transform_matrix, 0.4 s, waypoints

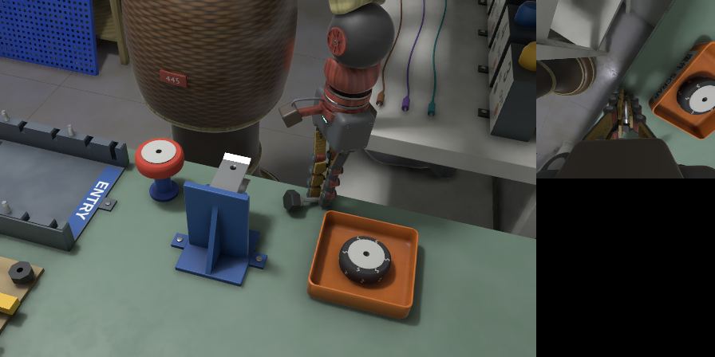R 421 386 21, 5 -4 -100, 77 64 1, 6. Camera 1018 484 646, -67 -22 -71, -34 94 4
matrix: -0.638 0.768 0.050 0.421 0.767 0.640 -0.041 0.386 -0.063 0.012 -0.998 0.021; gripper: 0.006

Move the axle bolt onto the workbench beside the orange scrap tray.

matrix: -0.648 0.760 0.051 0.419 0.759 0.650 -0.032 0.387 -0.058 0.018 -0.998 0.022; gripper: 0.024
